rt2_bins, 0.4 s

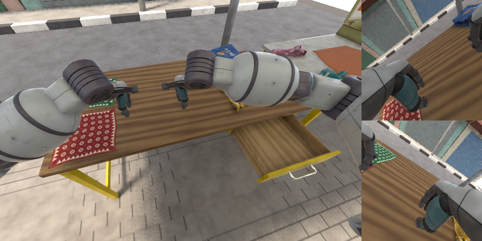R 642 -117 966, 0 0 -100, 100 0 0, 30, tips 21 33 153, 29 83 154, 6 83 154. L 644 124 971, 0 1 -100, -100 0 0, 30, tips 21 -33 153, 30 -83 154, 6 -83 155. Base. Head -12 52. Camera 200 -15 1410, 60 -13 -79, -21 -98 0

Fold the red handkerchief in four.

0 128 128 128 128 128 128 191 128 128 128 128 128 128 128 128 128 128 128 128 128 128 128 190 128 128 128 128 128 128 128 128 128 139 185 132 128 128
